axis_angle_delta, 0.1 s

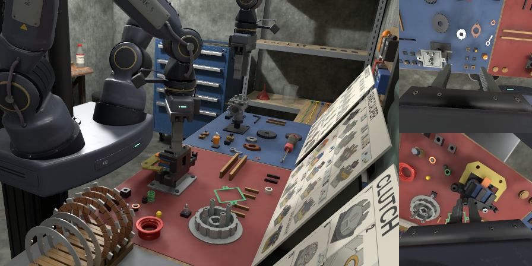R 366 -64 113, 0 0 -100, -57 82 0, 12. L 380 332 224, 0 0 -100, 0 -100 0, 60. Base. Camera 687 -714 411, -36 87 -34, 91 40 8

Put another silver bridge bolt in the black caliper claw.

right position: 0.0 0.0 -0.7; gripper: 0.7
left position: 0.0 0.0 0.0; rotation: 0.98 0.17 0.08 0.1
base: 0.0 0.0 0.0
